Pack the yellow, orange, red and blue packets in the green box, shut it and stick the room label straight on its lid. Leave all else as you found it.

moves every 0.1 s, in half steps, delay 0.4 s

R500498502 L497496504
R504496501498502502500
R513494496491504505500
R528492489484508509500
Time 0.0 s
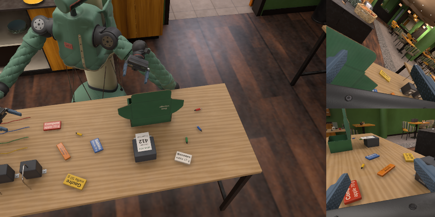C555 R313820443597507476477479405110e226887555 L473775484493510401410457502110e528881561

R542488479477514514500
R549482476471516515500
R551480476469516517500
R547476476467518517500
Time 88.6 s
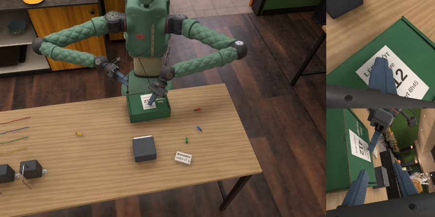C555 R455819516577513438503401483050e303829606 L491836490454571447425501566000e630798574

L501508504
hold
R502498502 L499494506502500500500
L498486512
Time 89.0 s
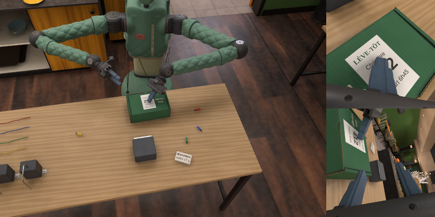C555 R447816515577513438503401483050e298823615 L490838495454571447425501566000e631797575

L496482526
L493488539
L493498541
L496506536
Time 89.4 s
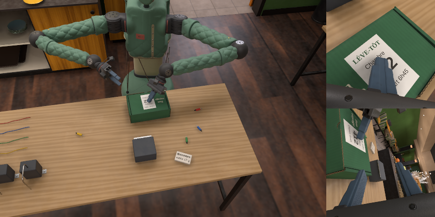C555 R447816515577513438503401483050e298823615 L489838496453571447425500566000e631798575

L498514522
L500516510e497506495
L501508504
hold
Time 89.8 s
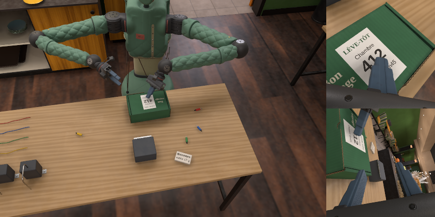C555 R447816515577513438503401483050e298823615 L487836503454571447425500566000e631797576

L502504502
hold
hold
hold
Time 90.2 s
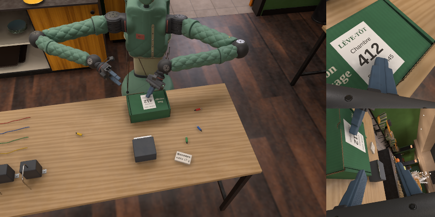C555 R447816515577513438504401483050e298823615 L487838505453571447425501566000e632797577

hold
R506498501
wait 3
L502492502
L504480503502500500508
L511454504500500500500
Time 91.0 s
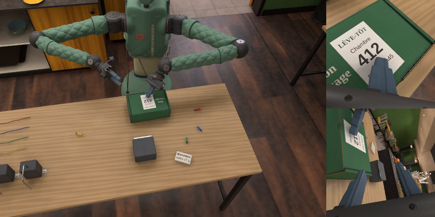C555 R447816515577513438504401483050e298823614 L487838505453570447425501566000e632797577

L525434508500500500516
L544428514e525482531
L558432516500500500515e536486541
L566430517e541488547
R502498502 L566430517500500500511
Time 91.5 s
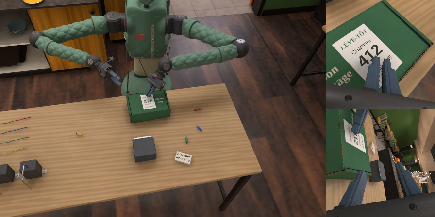C555 R447817514577513438503401483050e298823614 L488834505453571447425500566006e632796578

L562436517
L556444516500500500504
L541458511
L523474508
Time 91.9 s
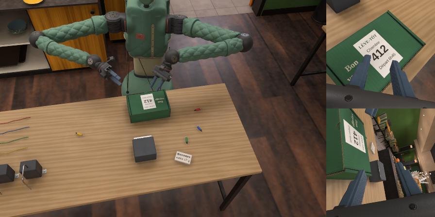C555 R447816515577513438504401483050e298823614 L499820508453571447425500566035e640791587

L510488504
L504494503
hold
hold
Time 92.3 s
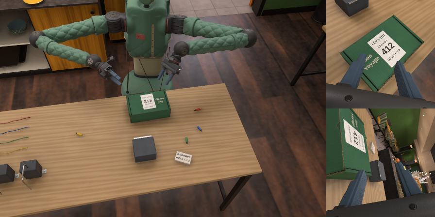C555 R447816515577513438504401483050e298823615 L510808511453571447425500566050e647791596

hold
hold
L501498504
hold
hold
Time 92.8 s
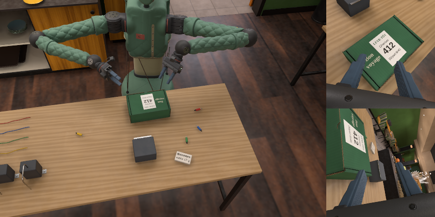C555 R447816515577513438504401483050e298823614 L511807511453571447425500566050e647791597

hold
hold
hold
hold
hold
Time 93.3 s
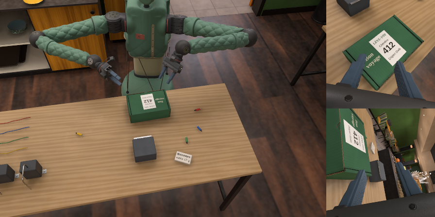C555 R447816515577513438504401483050e298823615 L511807511453571447425500566050e647791597

hold
hold
hold
hold
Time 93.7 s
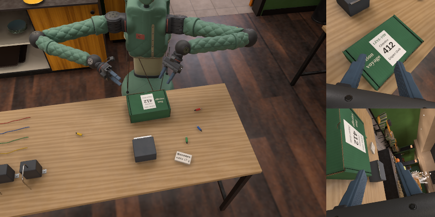C555 R447816515577513438504401483050e298823615 L511807511453571447425500566050e647791597

hold
hold
hold
hold
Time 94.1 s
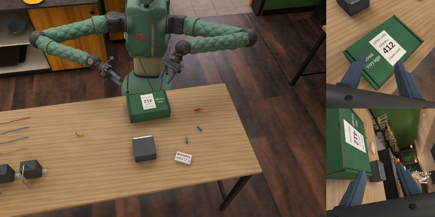C555 R447816515577513438504401483050e298823615 L511807511453571447425500566050e647791597

done
